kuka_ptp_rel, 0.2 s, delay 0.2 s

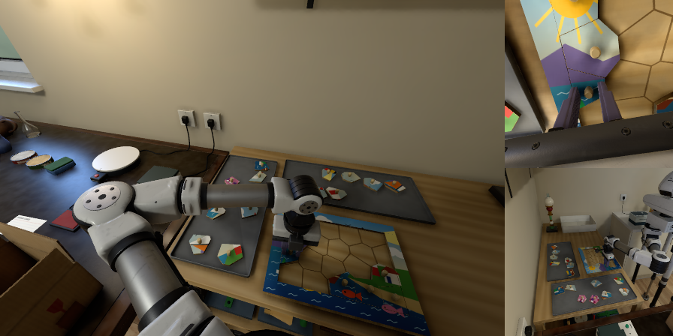R joints -62 96 89 138 85 86 -76, 564 -38 32, 0 0 -100, 2 -100 0, 27. Torso joints 557. Base. Camera 255 15 561, 77 14 -62, 18 -98 0

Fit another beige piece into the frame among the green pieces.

PTP_REL {A1 -5.06, A2 0.39, A3 -2.60, A4 0.71, A5 -2.17, A6 1.29, A7 4.07}
